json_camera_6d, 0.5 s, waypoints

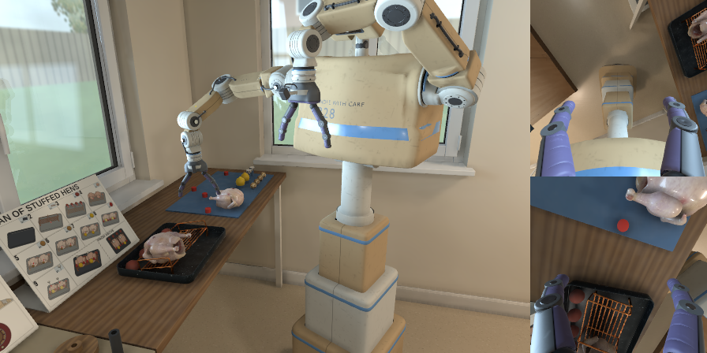R -273 71 1476, 7 94 32, 100 -6 -4, 126, tips 0 -81 142, 0 80 143. L 102 -99 935, 3 95 32, -75 -19 64, 126, tips 0 75 146, 0 -74 147. Base. Camera 659, -3 -95 -32
{"right": {"position": [-0.273, 0.071, 1.476], "rotation": [0.022, -0.324, 0.946, 0.997, -0.060, -0.044], "gripper": 0.126, "thumb": [0.000, -0.081, 0.142], "index": [0.000, 0.080, 0.143]}, "left": {"position": [0.102, -0.099, 0.935], "rotation": [-0.663, 0.257, -0.703, -0.748, -0.189, 0.636], "gripper": 0.126, "thumb": [0.000, 0.075, 0.146], "index": [0.000, -0.074, 0.147]}, "base": [0.000, 0.000, 0.000]}

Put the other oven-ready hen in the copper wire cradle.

{"right": {"position": [-0.273, 0.071, 1.476], "rotation": [0.022, -0.325, 0.946, 0.997, -0.061, -0.044], "gripper": 0.126, "thumb": [0.000, -0.081, 0.143], "index": [0.000, 0.080, 0.143]}, "left": {"position": [0.102, -0.099, 0.935], "rotation": [-0.663, 0.257, -0.703, -0.748, -0.190, 0.636], "gripper": 0.126, "thumb": [0.000, 0.075, 0.146], "index": [0.000, -0.074, 0.147]}, "base": [-0.019, 0.000, -0.217]}
